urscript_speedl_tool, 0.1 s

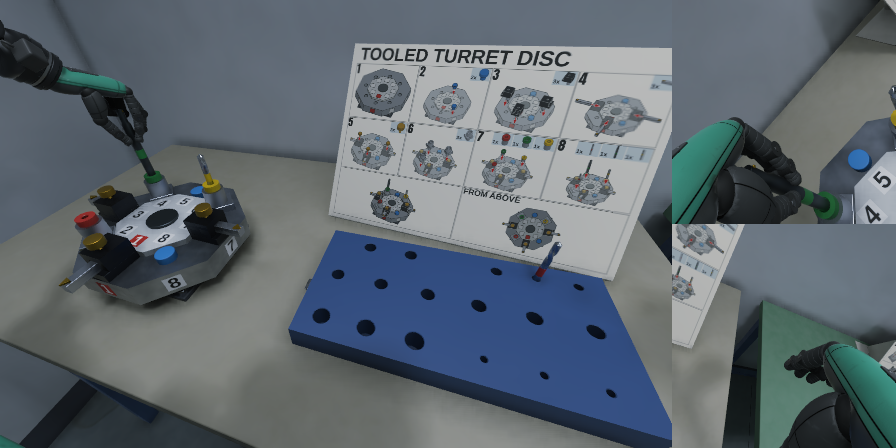R 473 82 86, -1 100 0, 67 0 74, 96, tips 15 -12 123, 21 106 124, 4 106 125, -13 107 122, -28 104 102. L -409 208 535, 0 100 8, -54 7 -84, 5, tips 15 -36 124, 24 -52 125, 7 -60 125, -10 -43 56, -22 -42 51. Base. Head 17 32. Camera 388, -3 64 76, 100 4 0

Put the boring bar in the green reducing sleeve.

speedl(in_tool([0.000, 0.000, 0.000, 0.00, 0.00, 0.00]), a=5) # right
rq_move(0) # right
set_thumb([0.000, 0.000, 0.000]) # right
set_index([0.000, 0.000, 0.000]) # right
set_middle([0.000, 0.000, 0.000]) # right
set_ring([0.000, 0.000, 0.000]) # right
set_little([0.000, 0.000, 0.000]) # right
speedl(in_tool([-0.001, 0.003, 0.025, 0.00, 0.00, 0.00]), a=5) # left
rq_move(255) # left
set_thumb([0.000, 0.000, 0.000]) # left
set_index([0.000, 0.000, 0.000]) # left
set_middle([0.000, 0.000, 0.000]) # left
set_ring([0.000, 0.000, 0.000]) # left
set_little([0.000, 0.000, 0.000]) # left
set_base([0.000, 0.000, 0.00])
set_head([0.00, 0.00])
